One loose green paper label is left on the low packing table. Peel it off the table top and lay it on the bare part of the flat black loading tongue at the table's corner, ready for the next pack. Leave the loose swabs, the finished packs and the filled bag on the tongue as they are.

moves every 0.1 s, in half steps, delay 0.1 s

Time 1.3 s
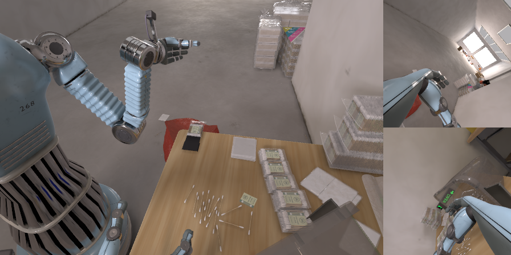C540 R474596300538492592590525465108t516523626i525655627m507655627r489656622l472656603e350605262 L494567441596509527528466410108t516477626i525345627m507345627r489344622l472344603e438621400

hold
Li499500500m500502500
Li497500500m499522502r500512503l500503502
Li494500500m498556491r499548501l502530515
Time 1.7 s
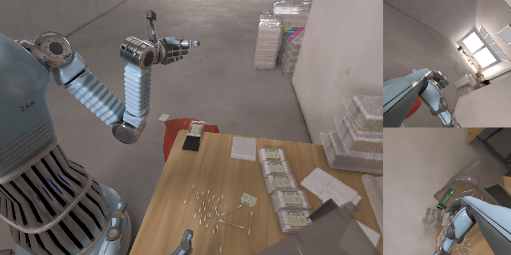C540 R474596300538492592590525465108t516523626i525655627m507655627r489656622l472656603e350605262 L494567441596509527528466410108t516477626i524345627m507346627r489344623l472344603e438621400

Li493500500m500572471r500579478l507571508
Lm502559455r501575450l509587472
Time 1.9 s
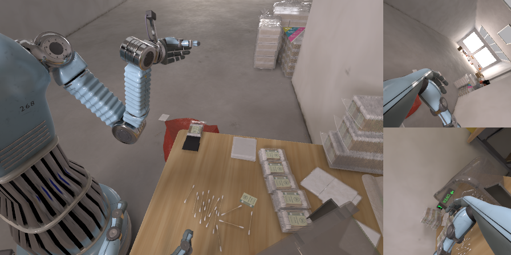C540 R474596300538492592590525465108t516523626i525655627m507655627r489656622l472656603e350605262 L494567441596509527528466410088t516477626i519345627m505400618r488394622l475379618e438621400

Li497500500r502542453l504559448
Lr501512476l502523458
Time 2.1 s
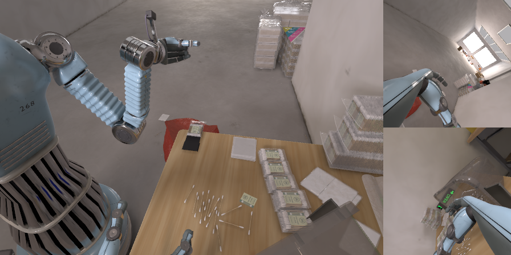C540 R474596300538492592590525465108t516523626i525655627m507655627r489656622l472656603e350605262 L494567441596509527528466410077t516478627i517345627m507426592r489432589l479431598e438621400

Lm500503494r501501496l501503482
Lr501501497l502500497
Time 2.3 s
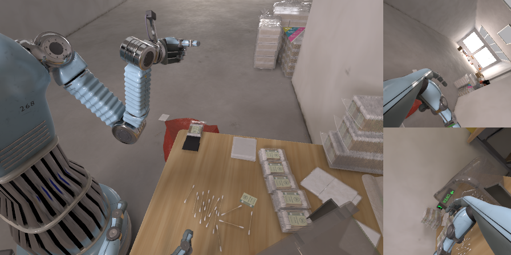C540 R474596300538492592590525465108t516523626i525655627m507655627r489656622l472656603e349605262 L494567441596509527528466410073t516477627i516345627m507430583r490436576l479439569e438621400

L501502497504504498500t500493501i500510500m500501499r501501495l501500494
L501506488515510494500t500488500i500512500
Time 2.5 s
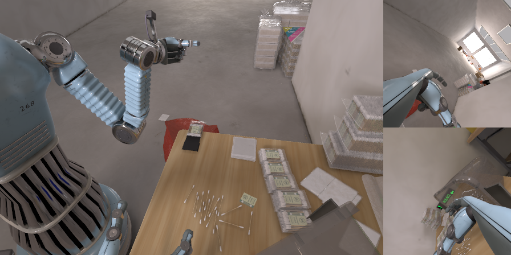C540 R474596300538492592590525465108t516523626i525655627m507655627r489656622l472656603e349605262 L494567441596509526528467410072t516477627i516345627m507431581r491436575l479439567e438621400

L499510480524516490500i500512500
R498498501 L500512478527520486500t500490500i500512500
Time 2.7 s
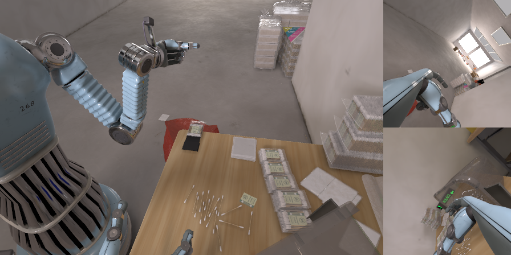C540 R475596300538492592590525465108t516523626i525655627m507655627r489656622l472656603e350605262 L494568439597504522523473406058t516468627i516355627m507431582r491437572l479439563e434624402

L502512478527522486500t500491500i500512500
L502512478528522488500t500493501i500512500
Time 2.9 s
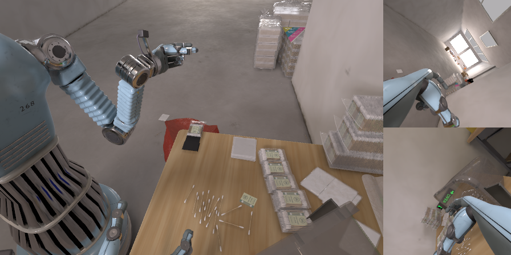C540 R474596300538492592590525465108t516523626i525655627m507655627r489656622l472656603e350605262 L494569436599497515514482403050t516463627i516362627m507431582r491437572l479440563e426628407

L501510477528520488500i500512500
L502510478528520488500i500512500
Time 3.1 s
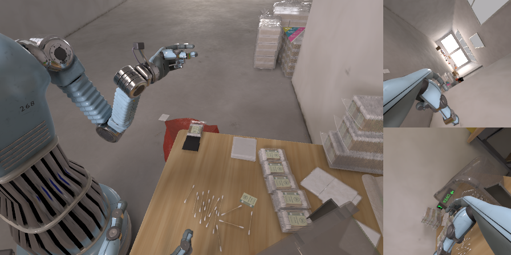C540 R474596300538492592590525465108t516523626i525655627m507655627r489656622l472656603e350605262 L494570432599490504503494400042t516460629i516372627m507431582r491437572l479440563e413632417

L502510478528520488500t500496498i500512500
L502510478526522489500t500494500i500512500
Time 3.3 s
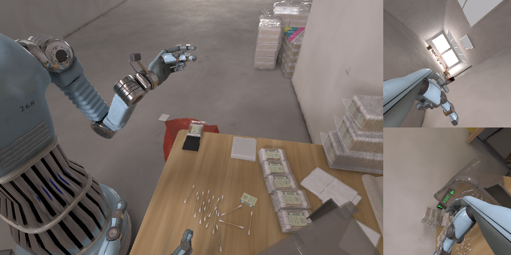C540 R474596300538492592590525465108t516523626i525655627m507655627r489656622l472656603e350605262 L495571430599487497498502400037t516458628i516378627m507431582r491437572l479440563e409633421

L502510478526522489500t500489500i500512500
L502510478528520488500t500488500i500510500
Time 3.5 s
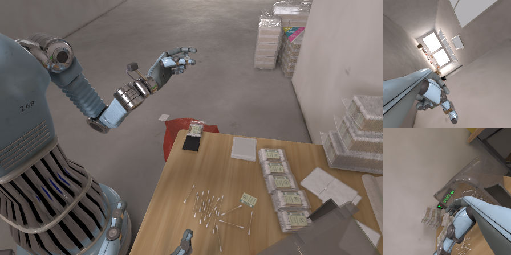C540 R474596300538492592590525465108t516523626i525655627m507655627r489656622l472656603e350605262 L495572427598483487490513401030t516455628i516385627m507431582r491437572l479440563e403632428

L503510480528520488500t500488499i500505500
L502510478528520488500t500488499i500503500e471474569
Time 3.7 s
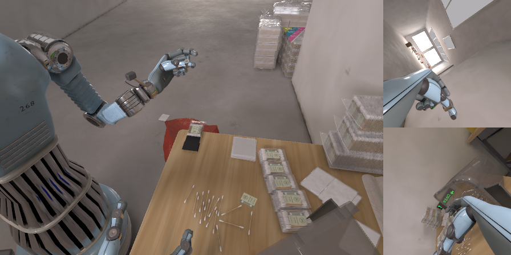C540 R474596300538492592590525465108t516523626i525655627m507655627r489656622l472656603e350605262 L495573424595480476481527405018t517446628i516392627m507431582r491437572l479440563e396629439

L502510478528520488500t499488499
L505510479526522489500t499489500
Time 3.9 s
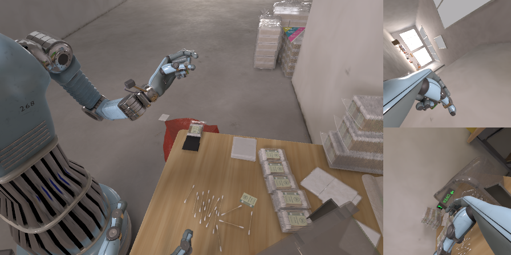C540 R474596300538492592590525465108t516523626i525655627m507655627r489656622l472656603e349605262 L496574421592478466476538410011t517439627i516392627m507431582r491437572l479440563e393626446

L505508479526522489500t499490499
L504508478528520488500t499496502i500503500m500501499r499500499l501500499
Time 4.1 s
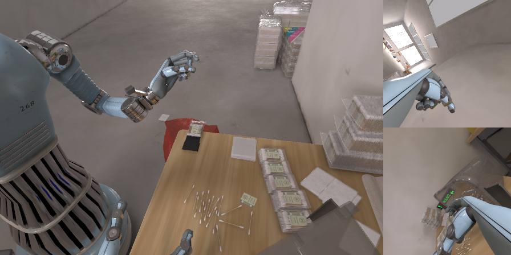C540 R474596300538492592590525465108t516523626i525655627m507655627r489656622l472656603e349605262 L496575419588478459472545415006t517434628i516393627m507431582r491437572l479440563e393624450

L503508480522516491500t499501500i500501500m500501500r499500500l501500500
L502504490512508496500t499499500
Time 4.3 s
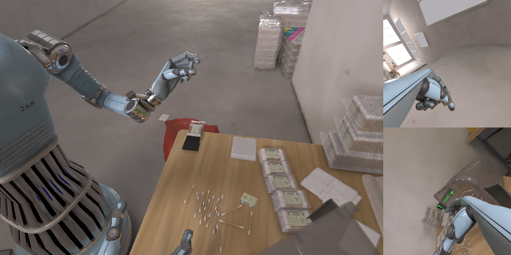C540 R474596300538492592590525465108t516523626i525655627m507655627r489656622l472656603e349605262 L496576416584479450468555423001t518430628i516394627m507432582r491437571l479439563e392621455

Lt498498498i500502500
Lt499495499i499500500
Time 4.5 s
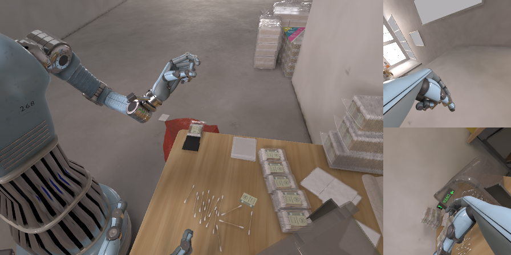C540 R474596300538492592590525465108t516523626i525655627m507655627r489656622l472656603e349605262 L496576415583480448467557425003t518432628i516393627m507432582r490437572l479440563e393619458

Lt498499500i499500500
L500500500500502500500
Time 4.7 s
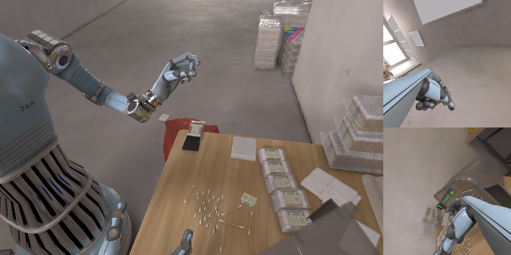C540 R474596300538492592590525465108t516523626i525655627m507655627r489656622l472656603e349605262 L496576415583480448467557425000t518429628i516393627m507431582r490437572l479440563e393619458

L503498494502504499500t498501500
L509496479506506499500t499501499m500499499e512502496
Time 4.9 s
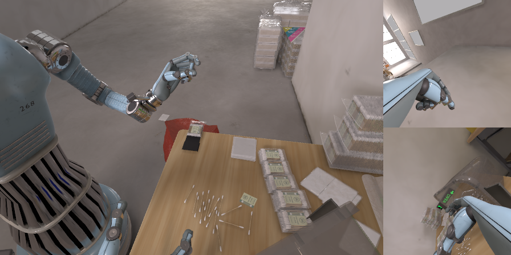C540 R474596300538492592590525465108t516523626i525655627m507655627r489656622l472656603e349605262 L496576414582480447466557425000t518428628i516393627m507432582r490437572l479440563e393619458

L516496458512512498500t499501499e517508489
L524496438519518497500t498502499e524510485
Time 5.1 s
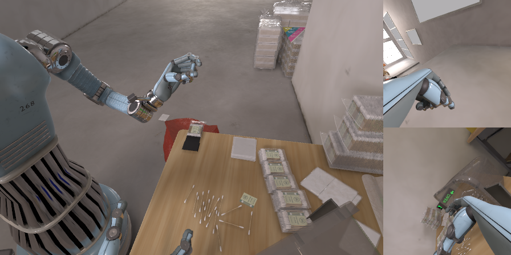C540 R474596300538492592590525465108t516523626i525655627m507655627r489656622l472656603e349605262 L498576411581481444464560428000t518428627i516393627m507432582r490437572l479440563e394619458

L530498423523522497500i500501500e531510482
L532502406530526498500t499501500e538510478
